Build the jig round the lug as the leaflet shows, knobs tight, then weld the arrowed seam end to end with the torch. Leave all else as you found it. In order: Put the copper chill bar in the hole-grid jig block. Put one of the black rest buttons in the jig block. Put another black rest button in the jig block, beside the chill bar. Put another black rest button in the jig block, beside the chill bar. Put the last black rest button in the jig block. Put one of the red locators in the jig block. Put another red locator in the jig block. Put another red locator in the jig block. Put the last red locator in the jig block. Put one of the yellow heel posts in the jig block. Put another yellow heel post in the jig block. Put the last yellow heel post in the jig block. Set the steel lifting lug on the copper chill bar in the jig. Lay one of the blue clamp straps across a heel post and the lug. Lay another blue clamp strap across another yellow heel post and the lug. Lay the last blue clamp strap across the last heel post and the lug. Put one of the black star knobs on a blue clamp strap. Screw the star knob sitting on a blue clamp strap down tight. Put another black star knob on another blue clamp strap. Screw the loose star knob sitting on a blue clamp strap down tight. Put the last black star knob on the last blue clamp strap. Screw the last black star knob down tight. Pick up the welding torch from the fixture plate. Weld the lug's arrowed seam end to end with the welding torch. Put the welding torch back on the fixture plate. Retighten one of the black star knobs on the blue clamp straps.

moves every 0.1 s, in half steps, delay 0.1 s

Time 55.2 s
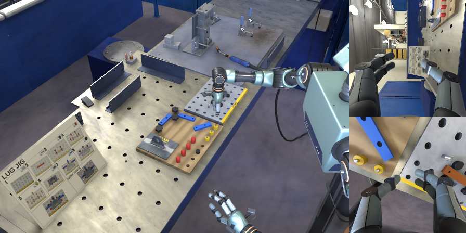C542 R543804588501600500488500599030t500476645i512523647m488523646e622754585 L526757420436498577495600498055t500537645i512465646m488465646e640759354

R449498378500444500500
R451498380500446500500
R452498382500446500500
R453498378498444500500
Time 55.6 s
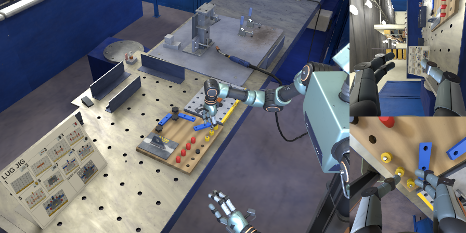C542 R532804563501600500450500587030t500476645i512523647m488523646e608767561 L525757420436498577495600498055t500537645i512465646m488465646e640759354

R454498383500444502500
R452502382500444502500
R455504389500448500500
R469514420500462500500
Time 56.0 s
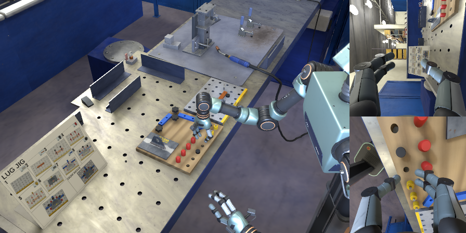C542 R521804539501600500421501561030t500476645i512523647m488523646e597770537 L526757420436498577495600498055t500537645i512465646m488465646e640759354

R481522451500476502500
R495518483500490502500
R500506498
hold
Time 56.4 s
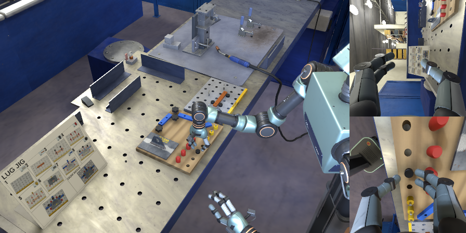C542 R518808532500600500414500552030t500476645i512523647m488523646e595769530 L526757420436498577495600498055t500537645i512465646m488465646e640759354

hold
hold
hold
R502498502
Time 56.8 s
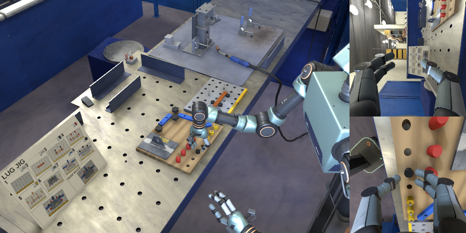C542 R518808532500600500414500552030t500476645i512523647m488523646e595769530 L526757420436498577495600498055t500537645i512465646m488465646e640759354

R501500504
hold
hold
hold
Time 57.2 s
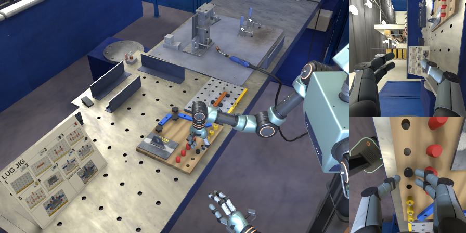C542 R518808533500600500415500552030t500476645i512523647m488523646e595769531 L526757420436498577495600498055t500537645i512465646m488465646e640759354

R502506500
R502514502
R504518503
R504518503
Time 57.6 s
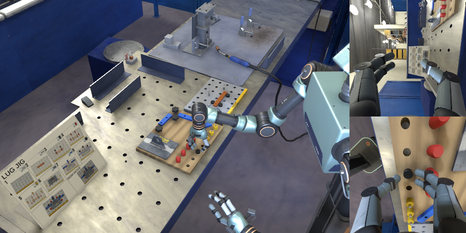C542 R518810533500600500415500552030t500476645i512523647m488523646e596770531 L526757420436498577495600498055t500537645i512465646m488465646e640759354

R502518502
R502518500
hold
hold
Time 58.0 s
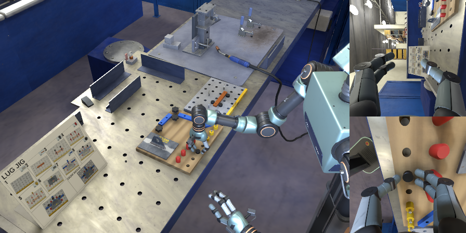C542 R518814533500600500415500552030t500476645i512523647m488523646e596770531 L526757420436498577495600498055t500537645i512465646m488465646e640759354

hold
Rt500504500i500495500m500495500
hold
Ri500495500
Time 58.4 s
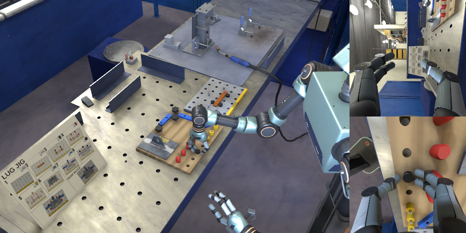C542 R518814533500600500415500552024t500479645i512520647m488520647e596770531 L526757420436498577495600498055t500537645i512465646m488465646e640759354

Rt500504500i500495500m500495500
Rt500504500i500495500m500495500
Rm500496500
Rt500503499i500497499m500497499
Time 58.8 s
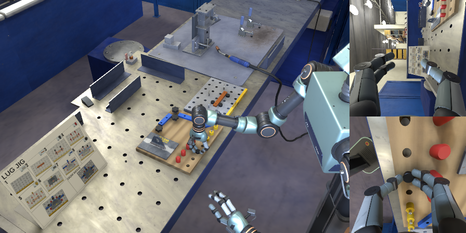C542 R518814533500600500415500552017t500482645i512516647m488516647e597770531 L526757420436498577495600498055t500537645i512465646m488465646e640759354

Rt500513495i500490496m500490496
Rt500521490i500484493m500484493
Rt500520491m500485494
R504488503i500484494m500484494
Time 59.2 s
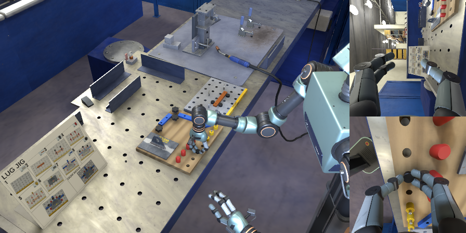C542 R518814533500600500415500552014t500484644i512515646m488515646e597770531 L526757420436498577495600498055t500537645i512465646m488465646e640759354

R504470503t500518492
R502462502m500485494
R502470500i500485494
R506476511500496500500t500517492
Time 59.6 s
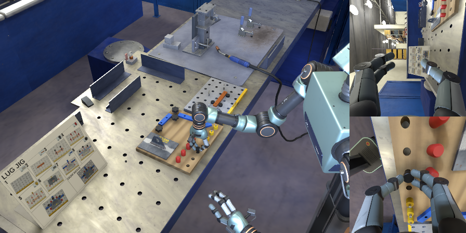C542 R518808533500600500415500552014t500484644i512514646m488515646e596770531 L526757420436498577495600498055t500537645i512465646m488465646e640759354

R510470531500490500500t500517493i500486494m500486494
R520468563500482502500
R530474594499474506500
R538484614499468504500
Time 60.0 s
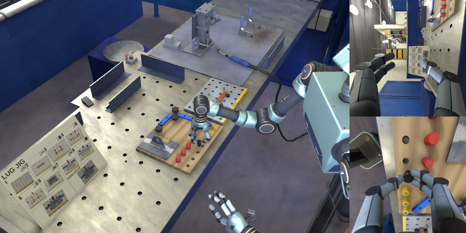C542 R522803544498600500409498541014t500483645i512514646m488515646e599770543 L525757420436498577495600498055t500537645i512465646m488465646e640759354

R540492618500466498500
R539496622501464494500
R538498618501466496500t500516493i500487495m500487495
R539498620500466498500
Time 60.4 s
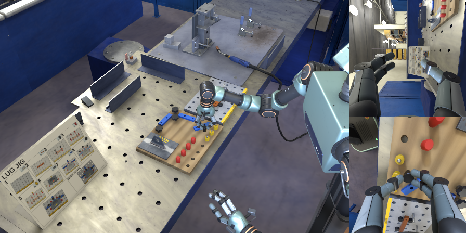C542 R530802569500600500401500517014t500483645i512514646m488515646e607765566 L526757420436498577495600498055t500537645i512465646m488465646e640759354

R540498618500464498500
R539496620500464500500
R539498620500466500500
R540498618500466500500
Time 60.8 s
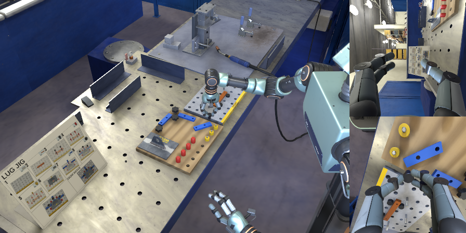C542 R538802594501600500400501491014t500483645i512514646m488515646e617753585 L526757420436498577495600498055t500537645i512465646m488465646e640759354

R538498614500466500500
R540496616502464500500
R540498616502464500500
R540498618500466502500
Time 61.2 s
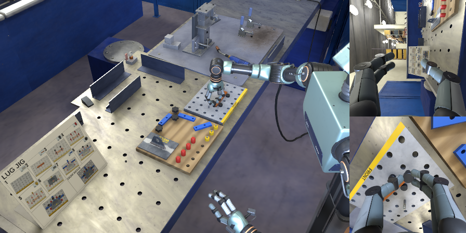C542 R546802619501600500406501466014t500483645i512514646m488515646e622741595 L526757420436498577495600498055t500537645i512465646m488465646e640759354

R540498618500466500500
R536502613502466500500
R535510609502466500500
R530518586502472500500
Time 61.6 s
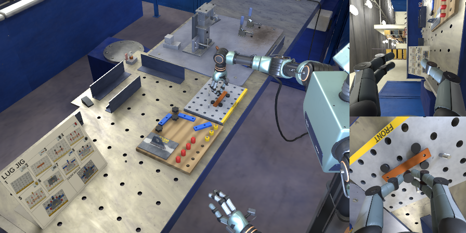C542 R555803643500600499417500445014t500483645i512514646m488515646e619736597 L526757420436498577495600498055t500537645i512465646m488465646e640759354

R520526555502482500500
R509524524502490500500
hold
R502500498
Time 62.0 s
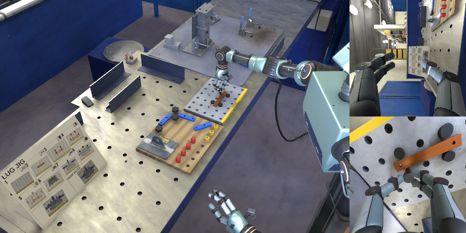C542 R557808651500600499422499437014t500483645i512514646m488515646e613736596 L525757421436498577495600498055t500537645i512465646m488465646e640759354

hold
hold
hold
hold
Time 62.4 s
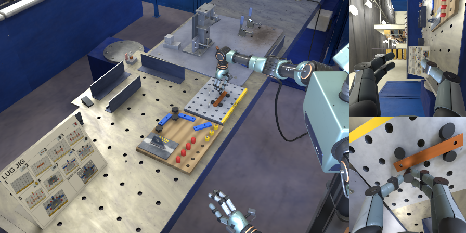C542 R557808651500600500422500437014t500483645i512514646m488515646e613736596 L526757420436498577495600498055t500537645i512465646m488465646e640759354

R501496494
hold
hold
hold
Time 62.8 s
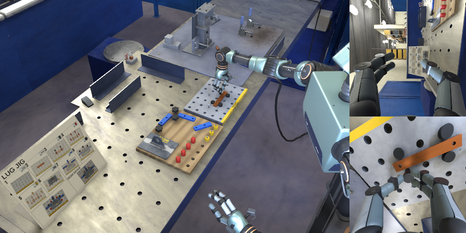C542 R557808650500600500422500437014t500483645i512514646m488515646e614736596 L526757420436498577495600498055t500537645i512465646m488465646e640759354

hold
hold
hold
hold
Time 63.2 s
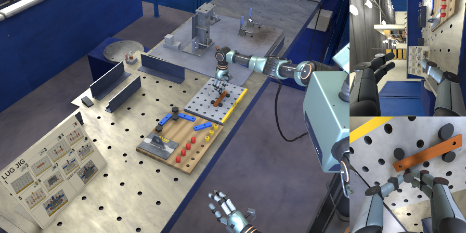C542 R557808650500600500422500437014t500483645i512514646m488515646e614736596 L526757420436498577495600498055t500537645i512465646m488465646e640759354

R505498497500500502500
R505500497499500504500
R504504499
R502506498
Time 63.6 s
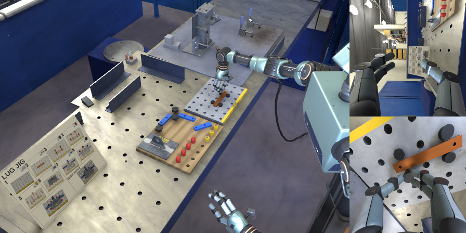C542 R557809650498600500422498437014t500483645i512514646m488515646e615736596 L526757420436498577495600498055t500537645i512465646m488465646e640759354

R502508498
R502508498
R502508498
R502508498
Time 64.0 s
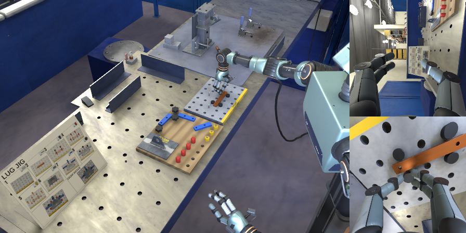C542 R557811650498600499422498437014t500483645i512514646m488515646e614737595 L526757420436498577495600498055t500537645i512465646m488465646e640759354

R502508498
R502508498
R503508496
R505508497
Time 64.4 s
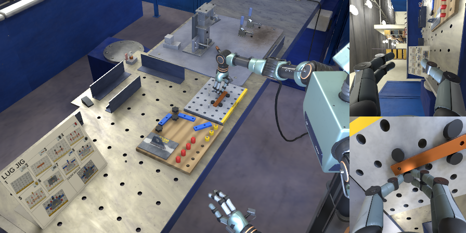C542 R557813650498600500422498437014t500483645i512514646m488515646e612738594 L526757420436498577495600498055t500537645i512465646m488465646e640759354

R505510497
R505508497
R505506497
hold
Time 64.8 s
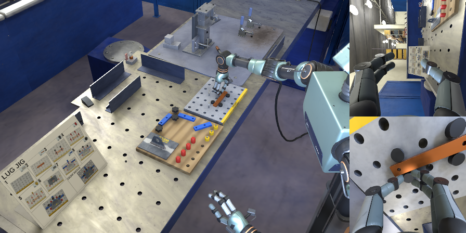C542 R557814651498600500422498437014t500484644i512515646m488515646e611738594 L526757420436498577495600498055t500537645i512465646m488465646e640759354

hold
R502506498500494500500t500512495i500489496m500489496
R502504498500488500500t500504499i500496499m500496499
R502504498500486500500t500499500i500501500m500501500
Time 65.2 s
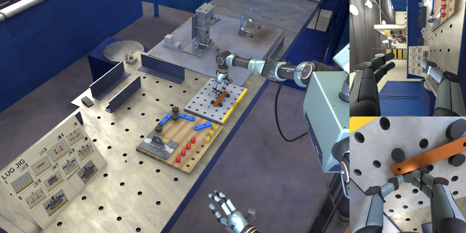C542 R557814651498600500425498434015t500483645i512515646m488515646e611738594 L526757420436498577495600498055t500537645i512465646m488465646e640759355

R500500500500486500500t500498500i500502500m500502500
R500484500t500497500i500503500m500504500
R499464496500496500500t500496500i500504500m500505500
R493446476t500495500i500507500m500506500
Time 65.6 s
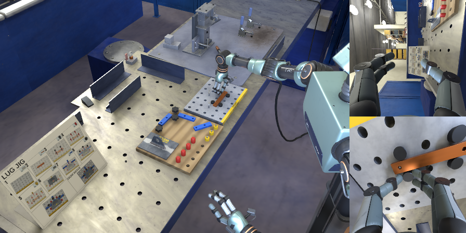C542 R557811651498600500429499429021t500480645i512518646m488518646e613737595 L525757421436498577495600498055t500537645i512465646m488465646e640759354

R484442450500496500500t500497500i500505500
R471452419500494500500
R463468399500494500500
R457484389498494500500
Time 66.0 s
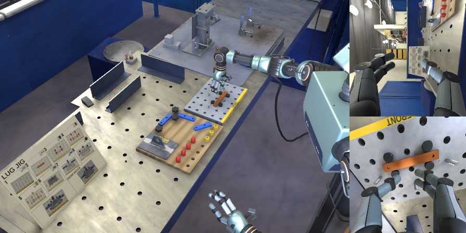C542 R551802636499600501432500427029t500477645i512523646m488522646e621737597 L526757420436498577495600498055t500537645i512465646m488465646e640759354

R453492387498492500500
R455496389498492500500
R455498389500492500500
R457498389500492500500
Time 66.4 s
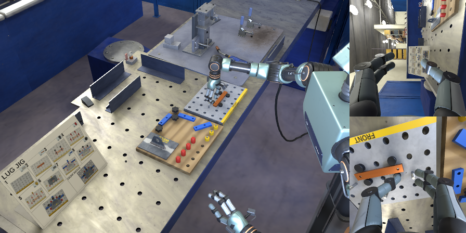C542 R540801613499600500436500423029t500477645i512523646m488523646e618745591 L525757420436498577495600498055t500537645i512465646m488465646e640759355

R457498389500492500500t500499500
R457498389498494500500
R455498389498494500500
R455498389500492500500
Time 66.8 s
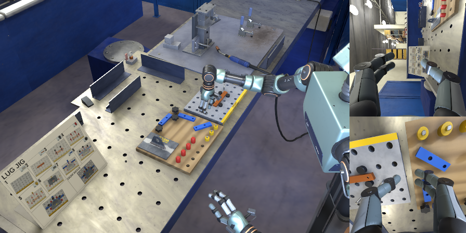C542 R530801590499600500440499420030t500476645i512523647m488523646e608756578 L526757420436498577495600498055t500537645i512465646m488465646e640759354

R456498391500492500500
R457498389500492498500
R457500389500492498500
R456504391500492500500
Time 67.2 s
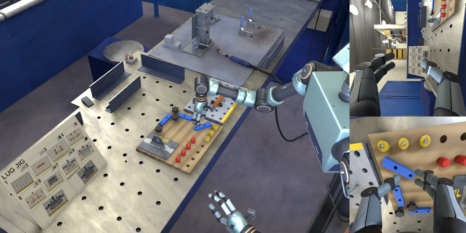C542 R520801567500600500445500417030t500476645i512523647m488523646e597763559 L526757420436498577495600498055t500537645i512465646m488465646e640759354

R461508400500494500500
R472514427500496500500
R484518458
R495514483
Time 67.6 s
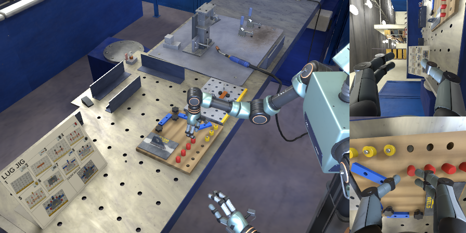C542 R513805551501600500448501415030t500476645i512523647m488523646e590764545 L525757420436498577495600498055t500537645i512465646m488465646e640759354

R501504496500498502500
hold
hold
hold
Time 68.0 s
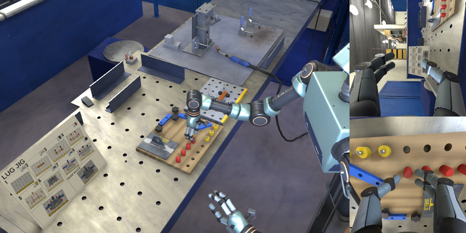C542 R513805551500600500448500414030t500476645i512523647m488523646e590764544 L526757420436498577495600498055t500537645i512465646m488465646e640759354

hold
R502500502
R503500505
hold
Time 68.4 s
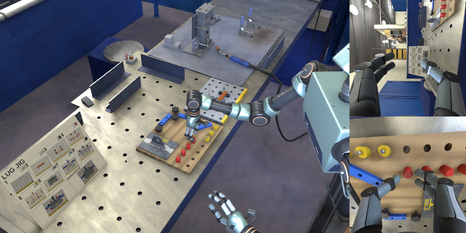C542 R513805551500600500448500414030t500476645i512523647m488523646e590764545 L526757420436498577495600498055t500537645i512465646m488465646e640759354

hold
hold
hold
R502506500
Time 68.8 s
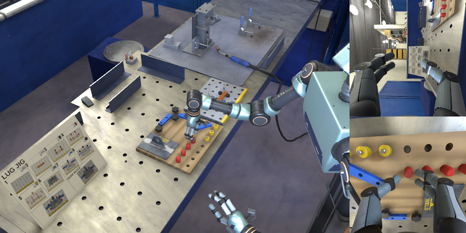C542 R513805551500600500448500414030t500476645i512523647m488523646e591764545 L526757420436498577495600498055t500537645i512465646m488465646e640759354

R502514500
R502518498
R502520500
R502518500
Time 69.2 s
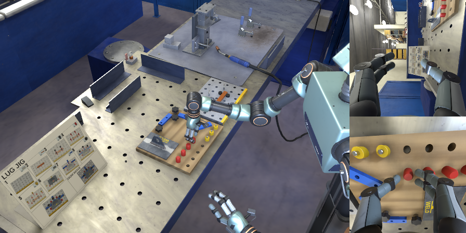C542 R513809551500600500448500414030t500476645i512523647m488523646e591765544 L526757420436498577495600498055t500537645i512465646m488465646e640759354

R504518501
hold
R502502500
hold
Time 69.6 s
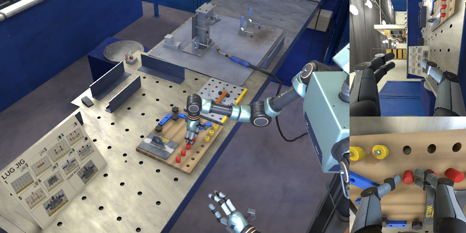C542 R513812551500600500448500414030t500476645i512523647m488523646e591765544 L526757420436498577495600498055t500537645i512465646m488465646e640759354

hold
Rt500503500i500496500m500496500
Rt500509500i500495500
Rm500496500
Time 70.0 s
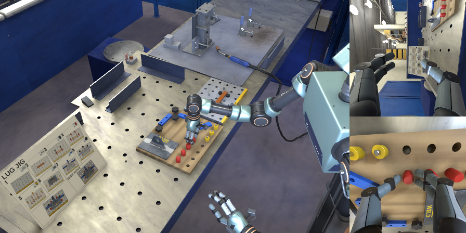C542 R513812551500600500448500414025t500478645i512520647m488520646e591765544 L526757420436498577495600498055t500537645i512465646m488465646e640759354

Rt500504500i500495500m500496500
Rt500498500i500495500m500496500
Rm500496500
Rt500510497i500494498m500494498
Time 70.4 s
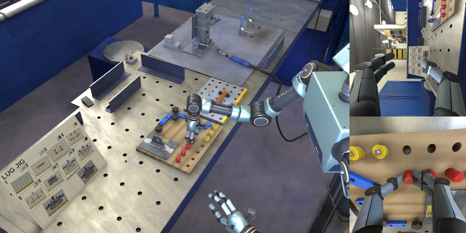C542 R513812551500600500448500414019t500480645i512516647m488517647e591765544 L526757420436498577495600498055t500537645i512465646m488465646e640759354

Rt500520492i500488495m500488495
R504496503t500527487i500483491m500483492
R504478503t500523489i500483492
R502462500t500521490m500483493
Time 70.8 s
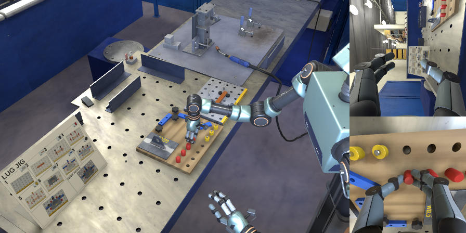C542 R513811551500600500448500414013t500484644i512514646m488516646e591765544 L525757420436498577495600498055t500537645i512465646m488465646e640759354

R500464500t500518492i500486494m500485494
R504476503t500515495i500489496m500488496
R513474519500502500500t500517493i500487495m500487495
R523466539500506500500t500519492i500486494m500485494
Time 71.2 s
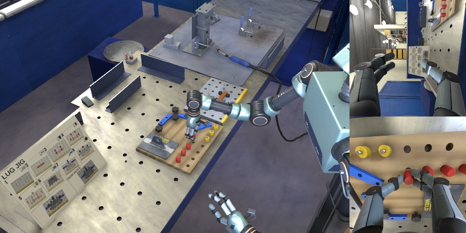C542 R514804552500600500448500415014t500484645i512515646m488516646e591764546 L525757420436498577495600498055t500537645i512465646m488465646e640759354

R541470569498510500500
R555476595498512500500t500518492m500486494
R564486609500512500500t500517493i500487495
R562494608500512500500
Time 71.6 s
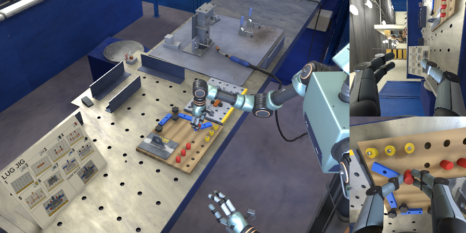C542 R523800569500600500442500419014t500484645i512515646m488516646e600763563 L526757420436498577495600498055t500537645i512465646m488465646e640759354

R562498608500514498500t500515493i500488495m500487495
R562496606500514500500m500488495
R561498604500512500500t500515494i500489496
R561500604500512500500
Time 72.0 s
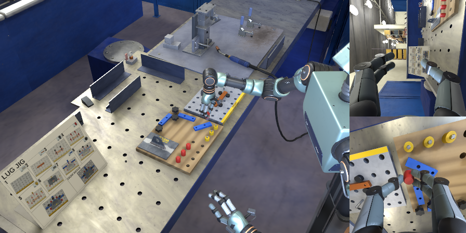C542 R537800592500600500434500425014t500484645i512515646m488516646e615754583 L526757420436498577495600498055t500537645i512465646m488465646e640759354

R559506602500512500500
R556514595500512500500
R540522565500508500500
R524526535500504500500
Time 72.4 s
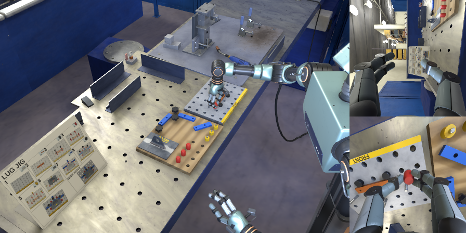C542 R548803610500600500428500430014t500484645i512515646m488516646e625742595 L526757421436498577495600498055t500537645i512465646m488465646e640759354

R510518512
R504504501
hold
hold
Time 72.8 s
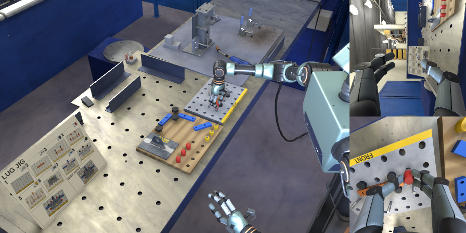C542 R548806612500600500428500431014t500484645i512515646m488516646e626742595 L525757420436498577495600498055t500537645i512465646m488465646e640759355

hold
hold
hold
R503496496
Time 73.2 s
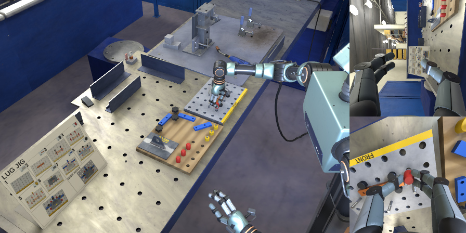C542 R549806612500600500428500431014t500484645i512515646m488516646e626742595 L526757420436498577495600498055t500537645i512465646m488465646e640759354

hold
hold
hold
hold
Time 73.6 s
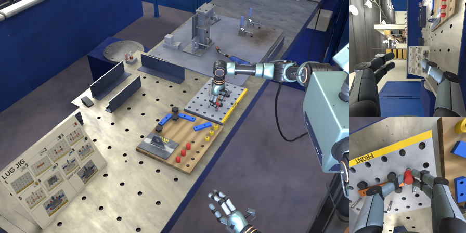C542 R549806612500600500428500431014t500484645i512515646m488516646e626742595 L526757420436498577495600498055t500537645i512465646m488465646e640759354

hold
hold
hold
R502498498502500502500
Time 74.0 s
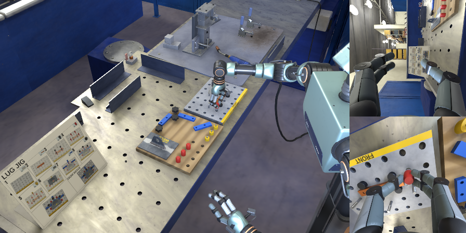C542 R549806612500600500428500431014t500484645i512515646m488516646e626742595 L526757420436498577495600498055t500537645i512465646m488465646e640759354

R502502498
R504504499
R502506498
R502508498
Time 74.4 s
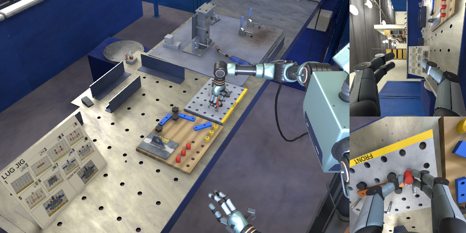C542 R549807612500600500428500431014t500484645i512515646m488516646e627742595 L526757420436498577495600498055t500537645i512465646m488465646e640759354

R500508498
R502506498
R502506498
R504508499
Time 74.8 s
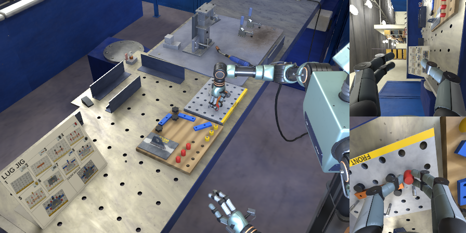C542 R549809612500600501428500431014t500484645i512515646m488516646e627744594 L526757420436498577495600498055t500537645i512465646m488465646e640759354

R502508498
R502508498
R502506498
R502506498
